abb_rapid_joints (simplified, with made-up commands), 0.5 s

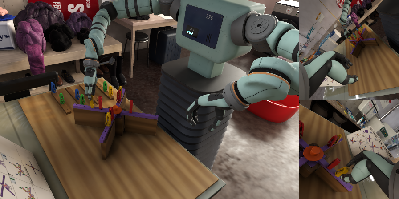R joints 57 58 -71 99 78 -44 24, 493 -158 174, 0 1 -100, 70 71 1, 15, tips 12 20 104, 13 59 105, 6 37 61. L joints 38 87 -33 103 142 -78 -28, 417 337 341, 0 -1 -100, -34 94 -1, 31, tips 12 -18 104, 18 -61 105, 4 -62 105. Torso joints 359. Base. Camera 831 577 703, -56 -62 -55, -78 62 9
T_ROB_R: MoveAbsJ [56.8,57.7,-71.1,99.0,77.7,-43.9,23.9], v10, fine, tool0;
T_ROB_R: g_MoveTo 15.4;
T_ROB_R: Set_thumb [12.5,19.8,104.1];
T_ROB_R: Set_index [12.6,58.8,105.2];
T_ROB_R: Set_middle [5.6,36.9,61.4];
T_ROB_L: MoveAbsJ [38.1,87.2,-32.6,102.8,141.6,-78.4,-28.5], v10, fine, tool0;
T_ROB_L: g_MoveTo 30.8;
T_ROB_L: Set_thumb [12.1,-17.7,104.4];
T_ROB_L: Set_index [18.1,-60.8,105.1];
T_ROB_L: Set_middle [3.6,-61.6,105.0];
Set_torso [359.2];
Set_base [0.0,0.0,0.0];

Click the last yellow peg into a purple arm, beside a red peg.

T_ROB_R: MoveAbsJ [48.7,72.0,-66.3,119.7,61.2,-51.8,55.9], v200, fine, tool0;
T_ROB_R: g_MoveTo 15.5;
T_ROB_R: Set_thumb [12.3,19.9,104.1];
T_ROB_R: Set_index [12.6,58.7,105.1];
T_ROB_R: Set_middle [5.6,36.9,62.0];
T_ROB_L: Set_thumb [12.2,-17.5,104.5];
T_ROB_L: Set_index [18.1,-60.1,105.1];
T_ROB_L: Set_middle [3.6,-61.7,105.0];
